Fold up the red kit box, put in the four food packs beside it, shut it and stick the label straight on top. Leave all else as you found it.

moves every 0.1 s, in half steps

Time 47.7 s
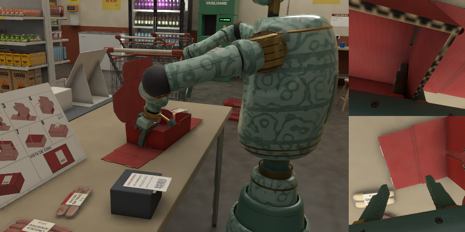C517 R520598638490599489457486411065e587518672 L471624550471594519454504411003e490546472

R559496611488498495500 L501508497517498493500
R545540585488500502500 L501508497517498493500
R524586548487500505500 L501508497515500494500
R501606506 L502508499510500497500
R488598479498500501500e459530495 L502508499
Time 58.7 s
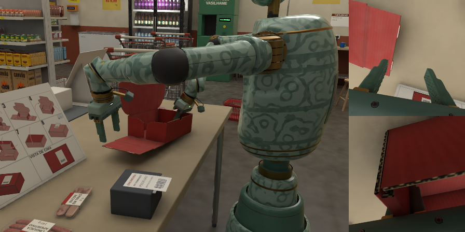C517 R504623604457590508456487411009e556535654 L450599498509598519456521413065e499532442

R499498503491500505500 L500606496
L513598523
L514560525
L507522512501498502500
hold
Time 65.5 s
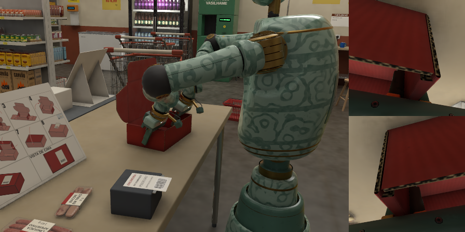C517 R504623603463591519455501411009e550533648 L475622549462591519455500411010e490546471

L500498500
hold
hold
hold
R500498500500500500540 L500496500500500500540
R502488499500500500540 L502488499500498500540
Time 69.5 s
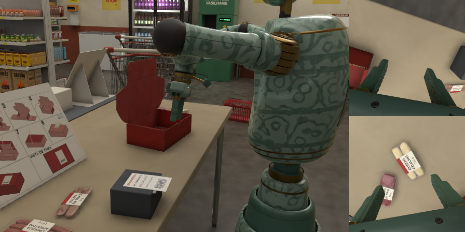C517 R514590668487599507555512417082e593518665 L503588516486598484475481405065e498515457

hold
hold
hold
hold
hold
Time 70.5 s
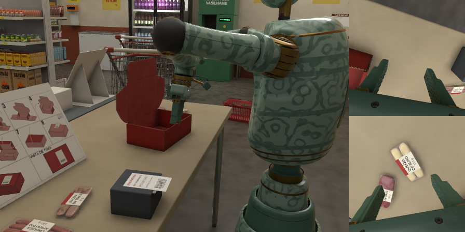C517 R515593668487599506555512417082e593527666 L504591516486598484475481405065e498514458

R501542502e505588509 L500542500e494504517
R500530500e504576507 L502530499e497498515
R502512499e503556505 Le502486512
Re501530502
hold
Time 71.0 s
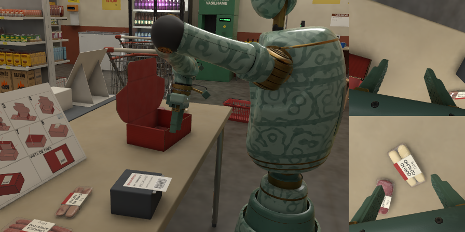C517 R515600668487599506554512417082e595544667 L503597516485598484475481405065e497513461

R502498499
hold
R500502500500498500500
R498512505490484503500
R497522511480466504500
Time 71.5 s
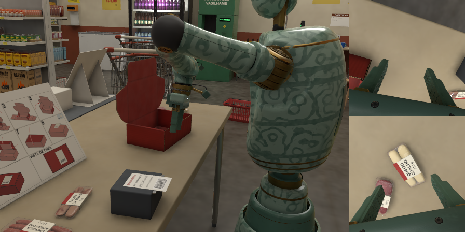C517 R514601668486599503558511419082e595545667 L504598516486598484475481405065e497513461

R495528516473454506500
R494528515473454506500
R498518508482470505500
hold
hold
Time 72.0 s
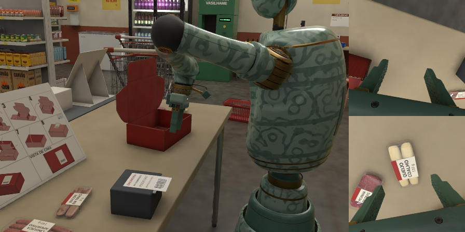C517 R513606671485597481579500439082e593549666 L504598516486598484475481405065e497513461

R500500500500500500500
R500500500
hold
hold
hold
hold
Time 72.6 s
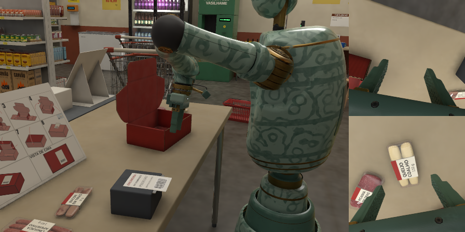C517 R513606671485597481579500439082e593549666 L504598516486598484475481405065e497513461

R503498501
hold
R502498499
hold
hold
R495536496
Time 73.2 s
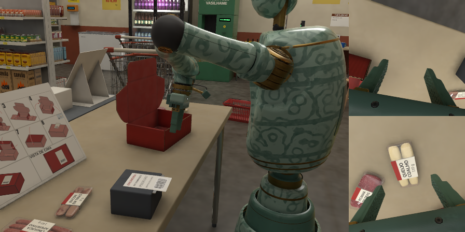C517 R514606671485597481579500439082e593549666 L504598516486598484475481405065e497513461

R490572490
R489584488
R489572488
R494556489
R495540491
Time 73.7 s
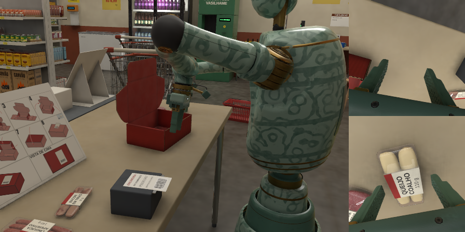C517 R511625668485597481579500439082e589557663 L504598516486598484475481405065e497513461

R498520496
hold
hold
hold
R500498500500500500464
hold
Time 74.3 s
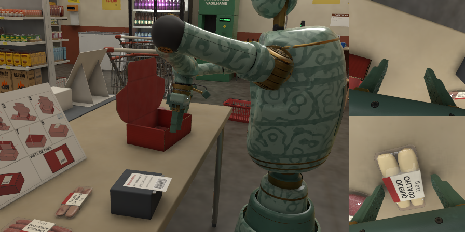C517 R511627668485597481579500439075e588558662 L504598516486598484475481405065e497513461

hold
hold
hold
hold
R503470489
R503442473500498500500
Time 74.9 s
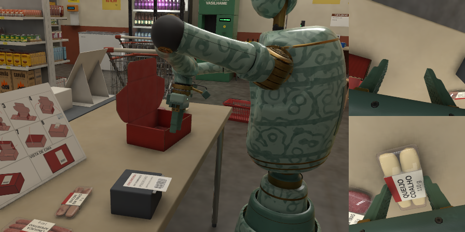C517 R511623667485597481579500439055e589558663 L503598516486598484475481405065e497513461

R505434435500496500500
R508444399500494500500e516472512
R509448381499494498500
R510444378497492499500
R510440378497492499500
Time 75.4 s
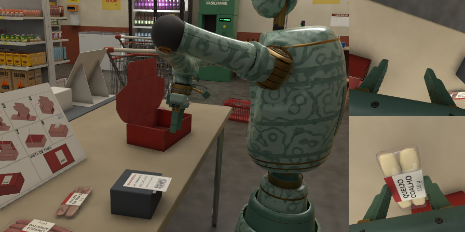C517 R513608640486597481582501443055e592551666 L504598516486598484475481405065e497513461

R511438380499492498500
R511448375499492498500
R511462371499492498500
R507476368497492499500
R502484367498492501500
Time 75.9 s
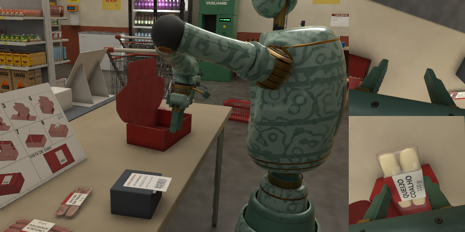C517 R515598608488597480586500449055e583547663 L504598516486598484475481405065e497513461

R487486370500492500500
R469488378500492500500
R439494390498494501500
R418502406498494501500
R414518427498494501500
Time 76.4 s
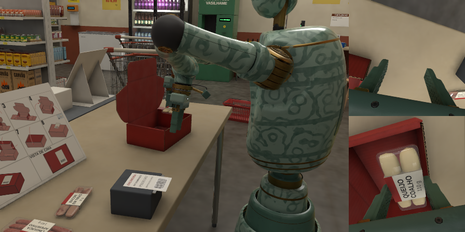C517 R501598579490597479589499454055e559547646 L504598516486598484475481405065e497513461

R424534446499496503500
R452560472499498503500
R477582495
R489592506
R493588508
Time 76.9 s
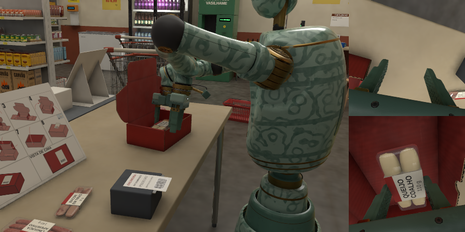C517 R492616574490597478590500456055e552557634 L504598516486598484475481405065e497513461

R494572506
R497556504
R500530504
R502510504
hold
hold
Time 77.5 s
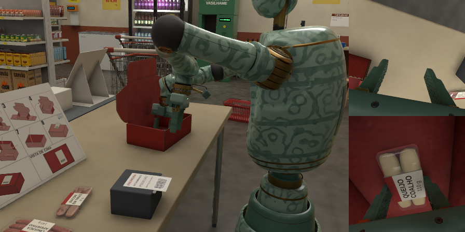C517 R492626574489597479590500456055e554564632 L504598516486598484475481405065e497513461

R501500502500500500527 L463504461503522496517
R503490501 L426508424506546494500
R506456494 L408510400505556493500
R513420491 L409510402505556493500
R521392493 L408510404503556494500
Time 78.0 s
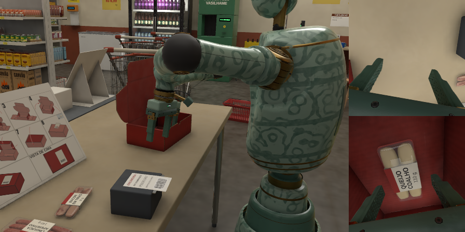C517 R493618574489597479590501456082e553560634 L486600499487599493442486419082e507524435

R530384500499502498500 L408508404503558494500
R537406530499512498500 L407508403502558495500
R548438570499522498500 L408510404502556495500
R554466602499530498500 L407508405501556493500
R559482618499534498500 L407508405499556494500
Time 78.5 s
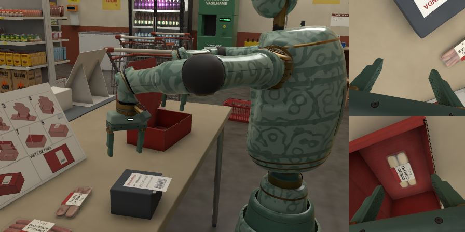C517 R503597586486597480582501443082e562547649 L463602474492600500410493458082e516532423

R561488624501536497500 L406508404499558494500e482502517
R561488624501536497500 L406508404497558495500e471502530
R559488623500536500500 L407506405497556495500e459504546
R559488623500536500500 L412508411495554496500e450516558
R559490623501536497500 L442502445496536497500e462516546
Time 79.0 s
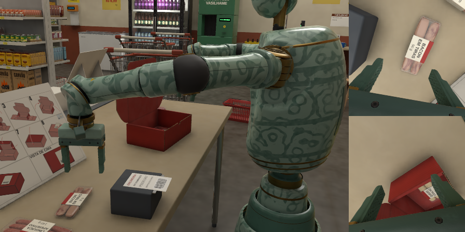C517 R518594617480597485560500420082e590543666 L439605449500600501400500507082e508534432

R557490619501536497500 L477502479e484508520
R539490579500524500500
R519494535 L500496500
hold
hold
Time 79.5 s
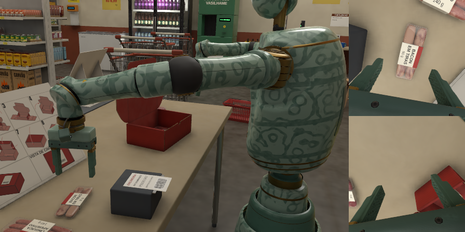C517 R526593634478597489546500411082e605542670 L436605446500600500401500513082e506535435

hold
hold
hold
L502498499
hold
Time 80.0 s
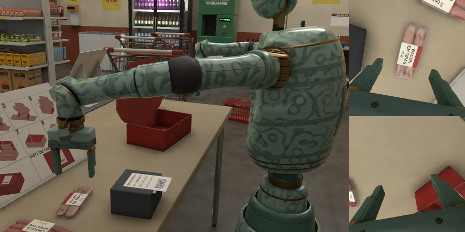C517 R526593634478597489546500411082e604541670 L436605446500600500401500513082e506535435

hold
L501498502
hold
L498516501
L495552503
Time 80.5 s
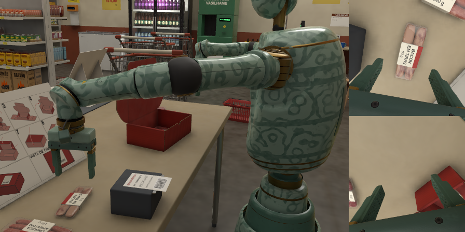C517 R526593634478597489546500411082e604541670 L436607447500600500401500513082e505535435

L492578502500502500500
L494582501
L497568499
L500550500
L500532500
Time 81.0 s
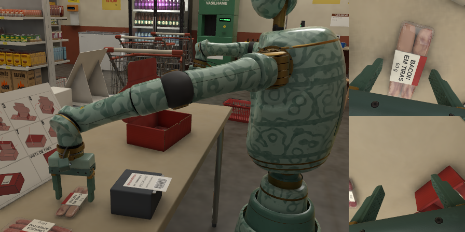C517 R526593634478597489546500411082e604541670 L434625447501600500401501514082e502545441

L502516499
hold
L502498499
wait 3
L500500500
hold
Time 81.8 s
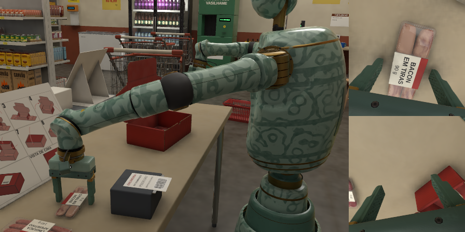C517 R526593634478597489546500411082e604541670 L434626447500600500401500514082e502546441

L500500500
hold
hold
L500498500500500500460
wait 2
L502500499
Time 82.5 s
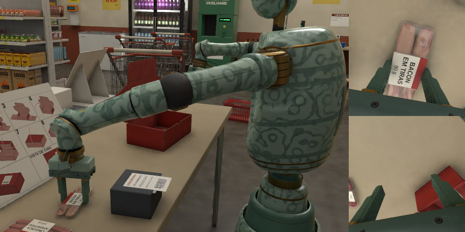C517 R526593634478597489546500411082e604541670 L434626447500600500401500514051e502546442

hold
hold
L504472507
L512446521500502500500e510462476
L527444558500504500500e515452473
L545462594500506500500
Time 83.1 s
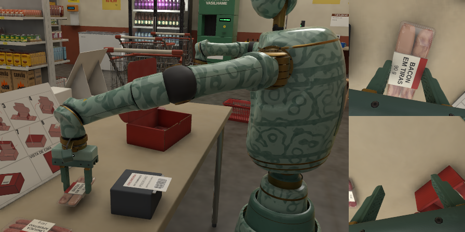C517 R526593634478597489546500411082e604541670 L437618452500600500401500515051e504540438

L555476616500508500500
L558480621501510497500
L558480621501510497500
R502498499 L557478624502510499500e481480529
L556478622502508499500e479474537
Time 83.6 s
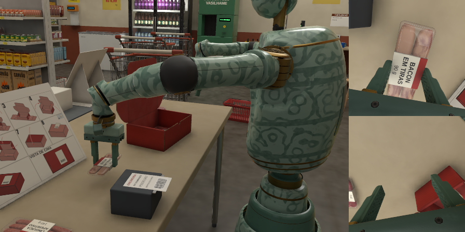C517 R526593634478597489546500411082e604541670 L451613483499600499403499523051e503534439

L557474624502508499500
L558472621501510497500
L557466619501510497500
L553454617502510499500
L551448613500508500500e479460573
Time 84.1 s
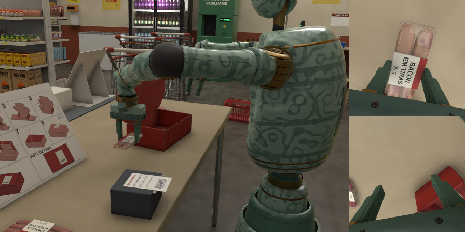C517 R526593634478597489546500411082e604541670 L465604514500600500405500531051e497528453

L554456614500508500500
L555470616500510500500
L556482618502510499500
L556490622502510499500
L556496622502508499500
